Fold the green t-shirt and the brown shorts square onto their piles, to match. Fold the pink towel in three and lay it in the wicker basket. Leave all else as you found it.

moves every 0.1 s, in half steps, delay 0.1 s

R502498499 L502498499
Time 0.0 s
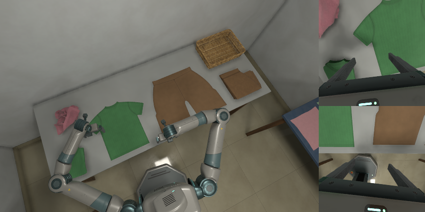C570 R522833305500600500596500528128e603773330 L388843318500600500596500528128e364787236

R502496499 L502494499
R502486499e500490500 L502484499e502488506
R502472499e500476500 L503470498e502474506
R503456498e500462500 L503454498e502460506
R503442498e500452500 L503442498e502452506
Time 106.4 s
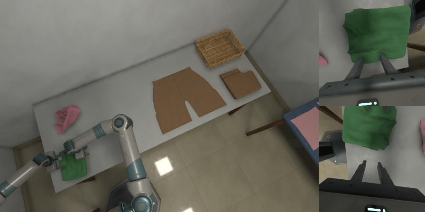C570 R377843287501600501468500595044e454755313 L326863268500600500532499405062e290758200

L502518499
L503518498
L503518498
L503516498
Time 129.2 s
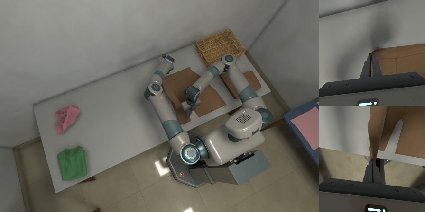C570 R563831348502595470591510540002e625767423 L516856447485599508590511542006e498761366

B500473500
B500459500
B499448500
B499441499
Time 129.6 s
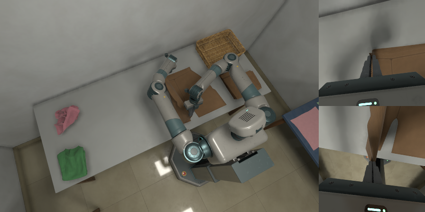C570 R570831351503596471591509540002e634767427 L524856450485599508590510542006e507761370

B500437499
B500438500
B500442501
B499450500
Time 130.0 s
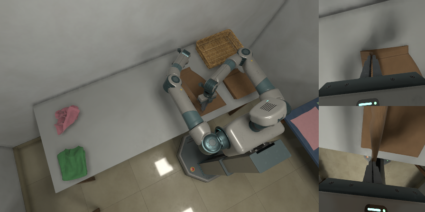C570 R598831364502595470591510540002e663767440 L552856463484598508590511542006e536761383

B500460499
B500473499
B500487500
hold
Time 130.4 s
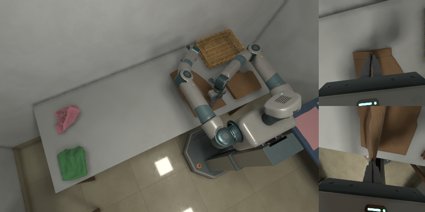C570 R612831370502595470591511539002e673767445 L566856469484598508590511542006e547761388

hold
hold
hold
R507498500
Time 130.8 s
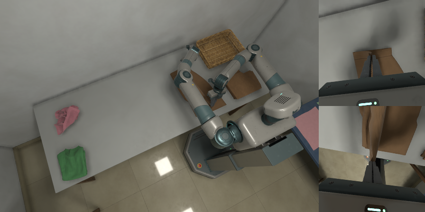C570 R611831369503596471591510540002e674767445 L564856469485599508590510542006e547761388

hold
hold
hold
hold
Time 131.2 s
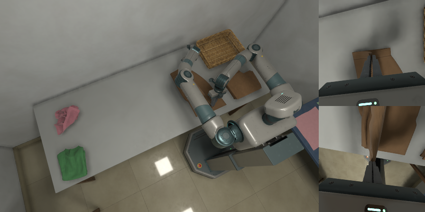C570 R612831370502595470591510539002e674767445 L566856469485598508590511542006e548761388

hold
R523512508498500504500 L507500500500500503500
R545524517496500508500 L511504502499500506500
R562534527494502512500 L515506504500500507500
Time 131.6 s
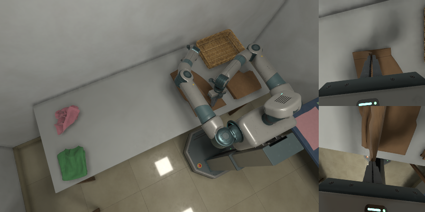C570 R613832370501595470591511540002e679769446 L566856469484598508590511542006e549761389

R567536527495502514500 L518508507499500508500
R567538527495502514500 L516508505499500508500
R565540524495502511500 L516508505499500508500
R562546524497502512500 L514512505500500510500
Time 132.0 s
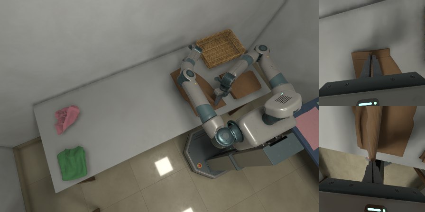C570 R624838376493594467590520538002e699775448 L569858471480598507589516542006e554763391

R559554523498502514500 L514516505500500510500
R559558523499502516500 L515522504500500510500
R561562525499502516500 L516522505500498510500
R558562525499502516500 L516524505500500510500
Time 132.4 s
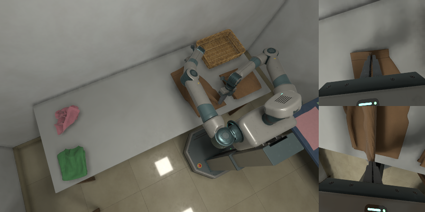C570 R634848380485593466589528536002e720783445 L571862472474596506588521542006e560766393

R555562524499502516500 L514522505497500510500
R545556517499502516500 L512520503497500510500
R533552511499504513500 L510520503
R522546506499502513500 L507520500499500508500
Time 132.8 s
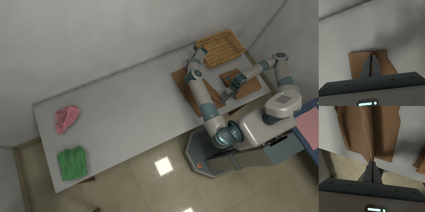C570 R643857384477591465587535535002e735787441 L573865473470595505587526542006e566769395

R516546505501502512500e553518474 L506520501498500507500
R516546505502502513500e553514474 L506520501498500507500
R519546506501504512500 L508520501498500507500
R519546506499504513500 L506518501499500508490
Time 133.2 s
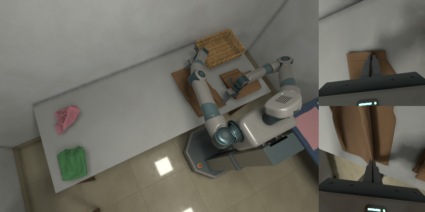C570 R647866385469589466584543534002e748791434 L575870474466594503586530542006e575775396

R516542505499502513500 L507516500499500508500
R512530503 L503512498
hold
L498500497
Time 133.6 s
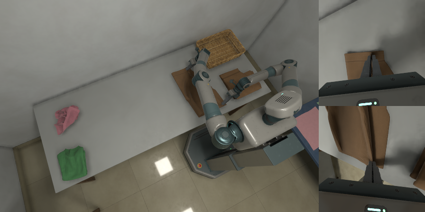C570 R649873387462586466581548533002e754793430 L576873474462592502584534542005e580778396

hold
hold
hold
hold
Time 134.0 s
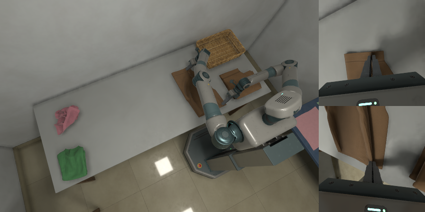C570 R649873387462586466581548533002e754793430 L576873474462592502584534542005e580778396

hold
hold
R504496499504500495500 L500494497504500495500
R511492502505500489514 L504490499505500489512
R511490502509498481500 L504488499507500485500
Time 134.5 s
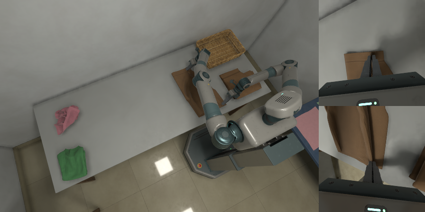C570 R650873387463587467582547533002e753793431 L577873474463593502585533542005e578777396

R510492500511498475522 L506490498509502481523
R506494501514498472500 L506492498509502481500e451480491
R506494501515498469509 L505494496507502480508
R504498502515496469500 L506498498507502480500
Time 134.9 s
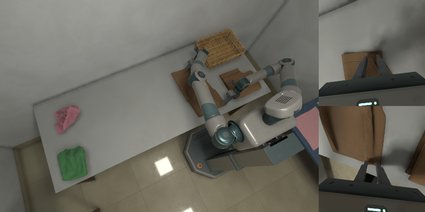C570 R652872388474592471586535536032e747793434 L577872475471596506587524542034e571775395

R504502502515496469509 L505502496508502477508
R503508500516496468500 L505504496508502477500
R504508499515498469500 L504506495508502477500
R512508503511498475500 L516506501506502481500
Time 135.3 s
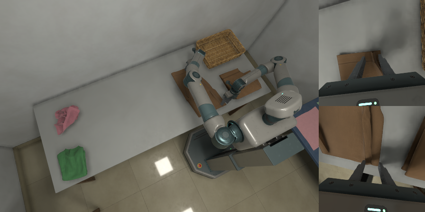C570 R652872388492597479590516540050e733794439 L578872475483598511590511542050e562773393

R526506508507498482500e474490509 L528504507
R535504514506500488500 L539502513501500492500
R542504516504500492500 L543502515500500493500
R540502518504500495500 L542502516
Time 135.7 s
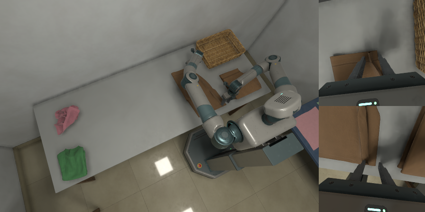C570 R657874390505599485591502541050e726793441 L583873477493599513591501542050e562776393

R539500516 L545500517
R538498514 L545496517
R536494516 L542494514
R517474523 L530478497500500500500
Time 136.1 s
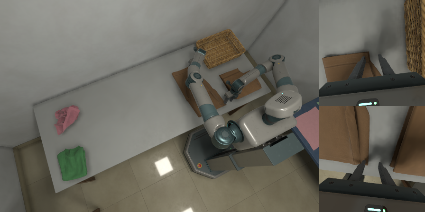C570 R663874393506599486591500541050e732791440 L589874480494599512591500542050e569778394

R494450529503500500500 L515460479497500500500e486468501
R474430536504500502500 L503442463496500498500
R467422536506500501500 L494438455495500496500
R467422536 L496438454495500496500
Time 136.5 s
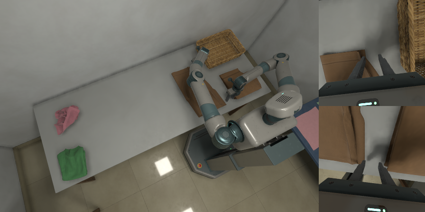C570 R663866399505599487591500541050e734784442 L593867477495599511591500542050e565771394

R470422537504500502500e480442517 L498438454495500496500
R470424537504500502500 L500438456493500498500
R472426536504500502500 L498442457493500498500
R478448524 L499458468
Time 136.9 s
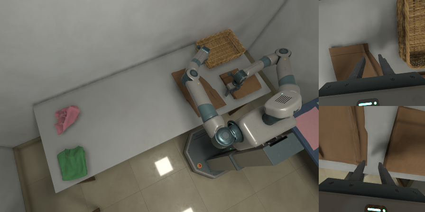C570 R658853405504599490591500541050e732774445 L593857470496600508591500542050e556763392

hold
R496490501 L500492493
hold
hold
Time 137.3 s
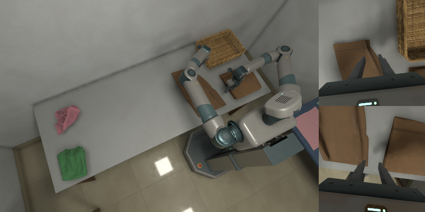C570 R656848408504599490591500541050e731772445 L593853467497600507591500542050e554761391

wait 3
R498498497 L498498497
L498498497
R498498497
hold
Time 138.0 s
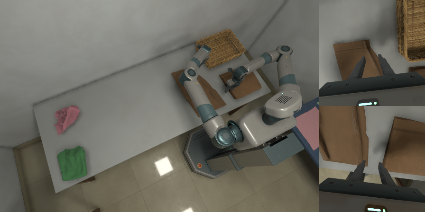C570 R656848408504599490591500541050e731772445 L593853467497600507591500542050e554761391

hold
R489512481503500500494 L513506471499496498495e498496501
R480526465503500500489 L528514447496492498489e488498494
R471536454 L540520426495490496500e481498491
R469540451501500502494 L542524422495490496495
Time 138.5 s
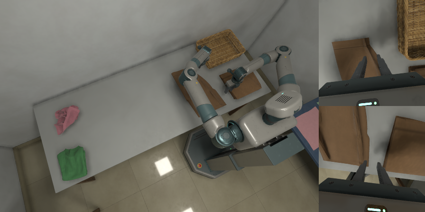C570 R654851405504600491591500541039e726775446 L596855462497600505590500544039e552760391

R467538452 L544522421495488496500
R469540451501500502495 L546522421495488496494
R469538451 L546522421495488496500
R470540453503500500500 L543524424493490498500
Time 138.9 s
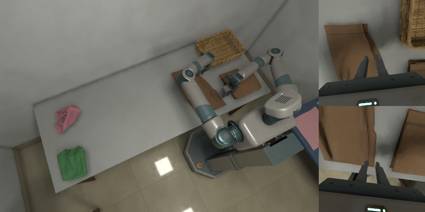C570 R648858397504600492591500541028e716783446 L603859449499600503587500550028e549761389

R475540459 L535530437496490498500e499516498
R481540467 L529536449496488498500e506520501
R485542473 L523540461499488498500e506522501
R488540477500500500497 L521538467499488498497
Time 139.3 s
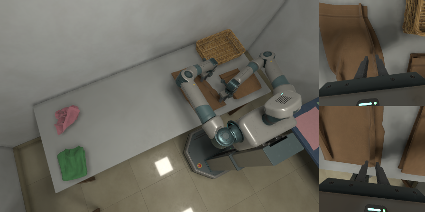C570 R644865391504600493591500541028e709790444 L609865439500600500583500556028e549763389

R490528483500500500497 L513528478
hold
R496502495
hold
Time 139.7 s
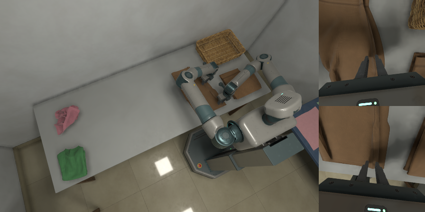C570 R643869389504600493591500541025e707793443 L612869436500600500581500559025e550766389

L500498497
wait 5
R502498499
hold
hold
hold
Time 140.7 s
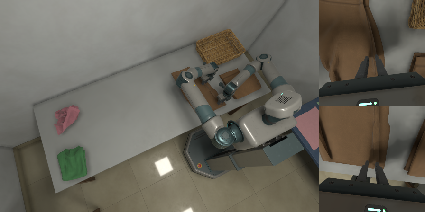C570 R643870388504600493591500541025e708793443 L612869436500600500581500559025e550766389

R502510496501498502500 L500510497
R505520494504496502500 L502522499501498502500
R507530492504494502500 L503532500
R507530492504494502500 L503530500
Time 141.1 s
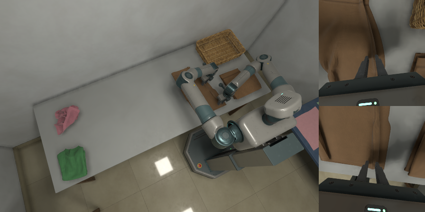C570 R643872388503600494591500542025e708794443 L612872436500600500580500559025e550767389

R504524495e503508498 L502524499
R502518496 L502518499
R499512498 L500512497
R499508498 L499508498
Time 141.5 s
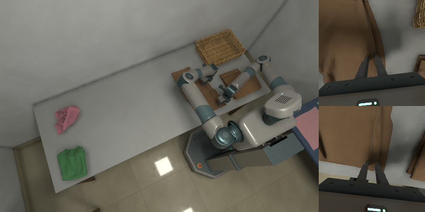C570 R644876388502600495590500544025e708796442 L612876436500600500580500560025e552770389

R500506497 L499506498
hold
L500500497
R500500500500500500494 L500500497500500500495
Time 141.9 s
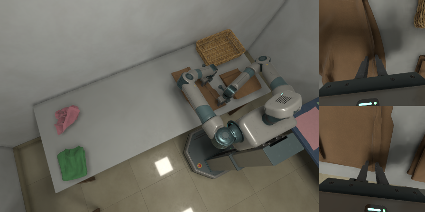C570 R644877388502600495590500544025e708797442 L612877436500600500580500560025e552771389

hold
hold
R500500497
R500500497500500500497 L499500498500500500496
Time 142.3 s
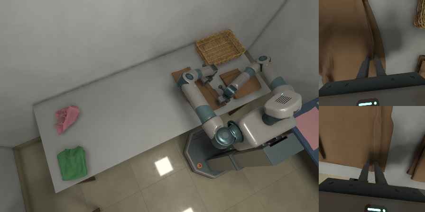C570 R644877388502600495590500545019e709797442 L612877436500600500580500560020e552771389

hold
R499500498500500500496 L499498498500500500496
hold
R499500498502500499493 L500500497500500500494
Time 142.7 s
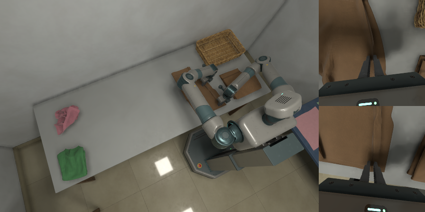C570 R644877388502600495589501545013e709797442 L612877436500600500580500560013e552771389

R499500498502500499493 L500500497500500500494
R500500497500500500495 L498500497500500500495
hold
hold
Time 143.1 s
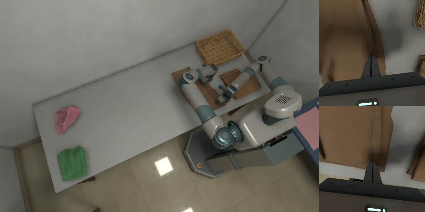C570 R644877388502600495589500545000e709797442 L612877436500600500580500560002e552772389

hold
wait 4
R502490499504500502500
R502480499507500502513
R502480496508500504500
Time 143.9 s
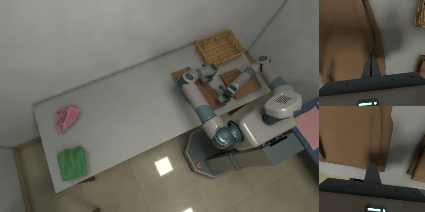C570 R644876388502600496590501545000e709797442 L612877436500600500580500560002e552772389

R499486496507500502514
hold
R500498497503500500500
R500504497
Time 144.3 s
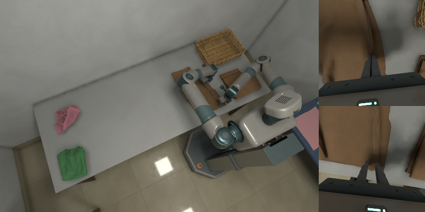C570 R644874387500600499590500545026e708797442 L612877436500600500580500560002e552772389

R500512497
R500516497
R500518497
hold
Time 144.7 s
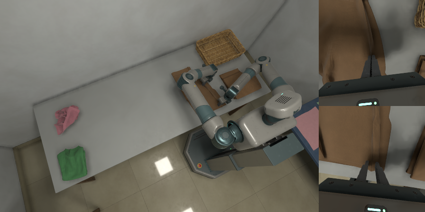C570 R645876387500600499590500545026e708798441 L612877436500600500580500560002e552772389

hold
L500500497
R499502498502500499495
hold
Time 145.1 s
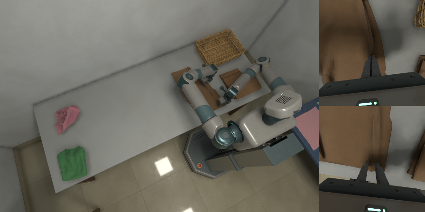C570 R645877387500600500590500545021e709799441 L612877436500600500580500560002e552772389

hold
R500502497500500500500
R500502497500500500496
hold
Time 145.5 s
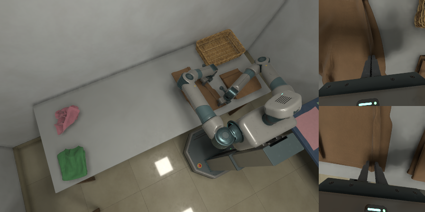C570 R644877387500600500590500545018e708799441 L612877436500600500580500560002e552772389

hold
R500502500500500500495
hold
hold
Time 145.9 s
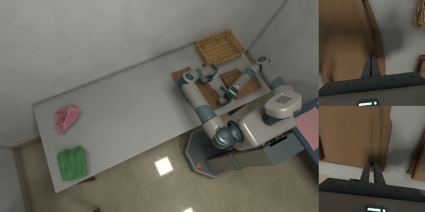C570 R644877387500600500590500545013e709799441 L612877436500600500580501560002e552772389

R500502497
R500502497500500500493
R500502497500500500493
hold
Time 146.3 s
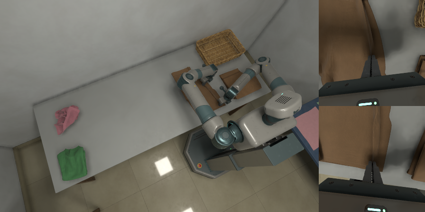C570 R645877387500600500590500545003e709799441 L612877436500600500580501560002e552772389

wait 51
R502492499497500500500 L502488499500500503500
R506480501494500502500 L506478501499500506500
R508470501491500504495 L508470501498500507500
R512466503488500507500 L510470503496500508500e528476514
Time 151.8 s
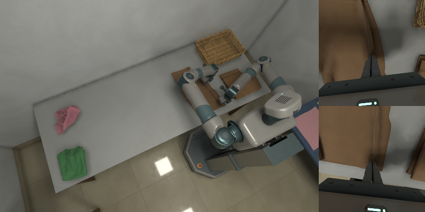C570 R645876388499600498589502545003e710798441 L613875436498600499580502560002e553771390

R515474504487500509500 L512476506494500512500
R520486507487500512500 L518486507493500515500
R525494507486500515500 L519492509491500519500
R526496508485500516500 L523494511493500520500
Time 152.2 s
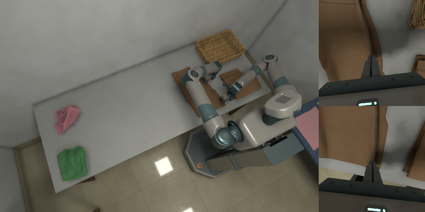C570 R648872389492599489589512544002e724793441 L615872438489599495580511559002e562767394

R525496507485500516500 L523494511493500520500
R525496507486500518500e595476480 L522496509493500520500
R519500506486500518500 L518502507491500522500
R516506505486500518500 L514506505491500522500
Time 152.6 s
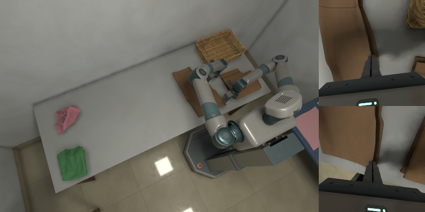C570 R652872390484597481587523543002e736791439 L619872440479597491578522559002e572768397

R512510503484502519500 L511512505491500522500
R511512505486502518500 L510512503491500519500
R507508502491502514500 L506506501493500515500
hold
